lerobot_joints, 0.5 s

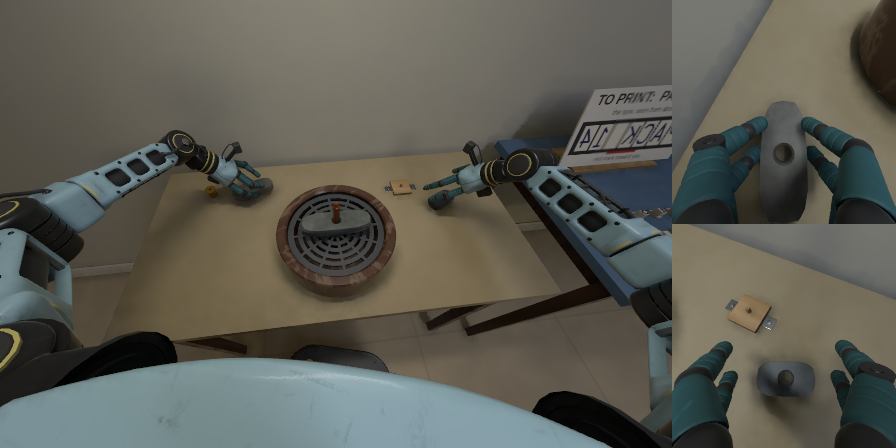R joints 58 52 -64 79 85 -51 67, 633 -256 72, 47 39 -79, 65 -76 0, 107, tips 18 -61 131, 19 61 131, -19 61 131, -19 -61 131. L joints 63 59 -76 69 -66 55 -152, 589 325 46, 32 -51 -80, -84 -54 0, 33, tips 19 25 131, 19 -25 131, -19 -32 133, -19 32 133. Torso joints 636. Base. Head 7 56. Camera 126 10 564, 55 7 -83, 12 -99 0
{"right_j1.pos": 58.2, "right_j2.pos": 52.1, "right_j3.pos": -63.9, "right_j4.pos": 78.7, "right_j5.pos": 85.0, "right_j6.pos": -50.7, "right_j7.pos": 67.0, "right_grip.pos": 96, "right_thumb_x.pos": 18.2, "right_thumb_y.pos": -61.5, "right_thumb_z.pos": 131.2, "right_index_x.pos": 18.6, "right_index_y.pos": 61.5, "right_index_z.pos": 131.2, "right_middle_x.pos": -18.6, "right_middle_y.pos": 61.3, "right_middle_z.pos": 131.1, "right_ring_x.pos": -18.6, "right_ring_y.pos": -61.4, "right_ring_z.pos": 131.3, "left_j1.pos": 63.3, "left_j2.pos": 59.4, "left_j3.pos": -75.8, "left_j4.pos": 69.4, "left_j5.pos": -66.0, "left_j6.pos": 54.9, "left_j7.pos": -152.5, "left_grip.pos": 30, "left_thumb_x.pos": 18.6, "left_thumb_y.pos": 25.0, "left_thumb_z.pos": 130.9, "left_index_x.pos": 18.6, "left_index_y.pos": -24.7, "left_index_z.pos": 130.9, "left_middle_x.pos": -18.6, "left_middle_y.pos": -32.0, "left_middle_z.pos": 132.8, "left_ring_x.pos": -18.6, "left_ring_y.pos": 31.7, "left_ring_z.pos": 132.7, "t1.pos": 636.0, "forward.pos": 0.0, "left.pos": 0.0, "turn_left.pos": 0.0, "pan.pos": 7.0, "tilt.pos": 56.1}

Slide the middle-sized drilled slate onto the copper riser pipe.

{"right_j1.pos": 58.2, "right_j2.pos": 52.1, "right_j3.pos": -63.9, "right_j4.pos": 78.8, "right_j5.pos": 85.0, "right_j6.pos": -50.6, "right_j7.pos": 66.9, "right_grip.pos": 96, "right_thumb_x.pos": 18.2, "right_thumb_y.pos": -61.4, "right_thumb_z.pos": 131.2, "right_index_x.pos": 18.6, "right_index_y.pos": 61.6, "right_index_z.pos": 131.2, "right_middle_x.pos": -18.6, "right_middle_y.pos": 61.5, "right_middle_z.pos": 131.0, "right_ring_x.pos": -18.6, "right_ring_y.pos": -61.5, "right_ring_z.pos": 131.3, "left_j1.pos": 71.7, "left_j2.pos": 66.7, "left_j3.pos": -77.4, "left_j4.pos": 95.4, "left_j5.pos": -73.1, "left_j6.pos": 57.1, "left_j7.pos": -133.4, "left_grip.pos": 30, "left_thumb_x.pos": 18.6, "left_thumb_y.pos": 25.2, "left_thumb_z.pos": 131.0, "left_index_x.pos": 18.6, "left_index_y.pos": -25.6, "left_index_z.pos": 131.2, "left_middle_x.pos": -18.6, "left_middle_y.pos": -5.8, "left_middle_z.pos": 124.7, "left_ring_x.pos": -18.6, "left_ring_y.pos": 5.5, "left_ring_z.pos": 124.7, "t1.pos": 636.6, "forward.pos": 0.1, "left.pos": -0.1, "turn_left.pos": 0.0, "pan.pos": 7.1, "tilt.pos": 56.0}
